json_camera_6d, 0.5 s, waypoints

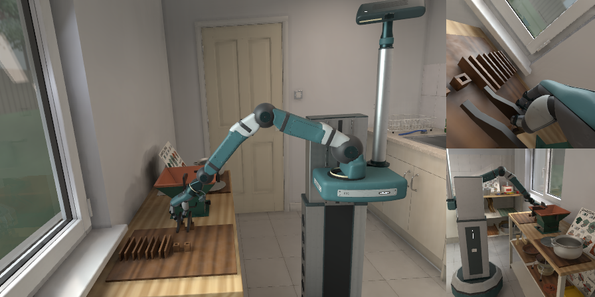R -194 312 1249, -3 93 36, -100 -2 -3, 4, tips 16 37 124, 24 56 125, 5 56 125. Base. Camera 668, -6 -97 -23
{"arm": {"position": [-0.194, 0.312, 1.249], "rotation": [0.017, 0.360, -0.933, -1.000, -0.017, -0.025], "gripper": 0.004, "thumb": [0.016, 0.037, 0.124], "index": [0.024, 0.056, 0.125], "middle": [0.005, 0.056, 0.125]}, "base": [0.000, 0.000, 0.000]}

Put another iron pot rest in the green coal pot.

{"arm": {"position": [-0.198, 0.254, 1.232], "rotation": [0.018, 0.360, -0.933, -1.000, -0.017, -0.026], "gripper": 0.000, "thumb": [0.019, 0.067, 0.109], "index": [0.020, 0.038, 0.116], "middle": [0.005, 0.045, 0.120]}, "base": [-0.001, 0.000, 0.000]}
